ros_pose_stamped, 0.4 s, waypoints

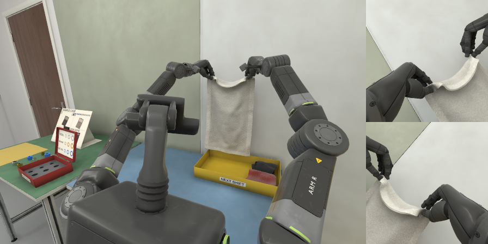R 757 -110 512, 73 35 -59, 53 25 81, 2, tips 13 35 125, 22 51 126, 4 53 126, -13 47 122, -27 49 109. L 755 75 512, 73 -34 -59, -53 26 -81, 3, tips 17 -36 126, 22 -54 127, 3 -53 127, -12 -47 122, -27 -49 109. Base. Camera -138 -199 523, 86 43 -27, 44 -90 -3
right_pose: {position: {x: 0.7565, y: -0.1097, z: 0.5116}, orientation: {x: 0.478, y: 0.753, z: 0.384, w: 0.241}}
right_gripper: {position: 0.0016}
right_thumb: {thumb_x: 0.0134, thumb_y: 0.0354, thumb_z: 0.1252}
right_index: {index_x: 0.0222, index_y: 0.0509, index_z: 0.1259}
right_middle: {middle_x: 0.0041, middle_y: 0.0533, middle_z: 0.1264}
right_ring: {ring_x: -0.0130, ring_y: 0.0469, ring_z: 0.1221}
right_little: {little_x: -0.0272, little_y: 0.0492, little_z: 0.1095}
left_pose: {position: {x: 0.7555, y: 0.0749, z: 0.5117}, orientation: {x: -0.478, y: 0.754, z: -0.379, w: 0.245}}
left_gripper: {position: 0.0026}
left_thumb: {thumb_x: 0.0165, thumb_y: -0.0361, thumb_z: 0.1260}
left_index: {index_x: 0.0225, index_y: -0.0540, index_z: 0.1266}
left_middle: {middle_x: 0.0033, middle_y: -0.0534, middle_z: 0.1269}
left_ring: {ring_x: -0.0121, ring_y: -0.0473, ring_z: 0.1218}
left_little: {little_x: -0.0272, little_y: -0.0486, little_z: 0.1091}
base: {forward: 0.0000, left: 0.0000, turn_left: 0.000}

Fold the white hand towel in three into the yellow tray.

right_pose: {position: {x: 0.7575, y: -0.1052, z: 0.5112}, orientation: {x: 0.478, y: 0.753, z: 0.382, w: 0.242}}
right_gripper: {position: 0.0000}
right_thumb: {thumb_x: 0.0157, thumb_y: 0.0472, thumb_z: 0.1218}
right_index: {index_x: 0.0208, index_y: 0.0431, index_z: 0.1226}
right_middle: {middle_x: 0.0041, middle_y: 0.0482, middle_z: 0.1236}
right_ring: {ring_x: -0.0130, ring_y: 0.0468, ring_z: 0.1221}
right_little: {little_x: -0.0275, little_y: 0.0496, little_z: 0.1094}
left_pose: {position: {x: 0.7565, y: 0.0795, z: 0.5109}, orientation: {x: -0.478, y: 0.753, z: -0.380, w: 0.244}}
left_gripper: {position: 0.0000}
left_thumb: {thumb_x: 0.0154, thumb_y: -0.0501, thumb_z: 0.1220}
left_index: {index_x: 0.0208, index_y: -0.0434, index_z: 0.1226}
left_middle: {middle_x: 0.0039, middle_y: -0.0478, middle_z: 0.1242}
left_ring: {ring_x: -0.0120, ring_y: -0.0471, ring_z: 0.1217}
left_little: {little_x: -0.0271, little_y: -0.0486, little_z: 0.1091}
base: {forward: -0.0018, left: -0.0274, turn_left: -0.021}
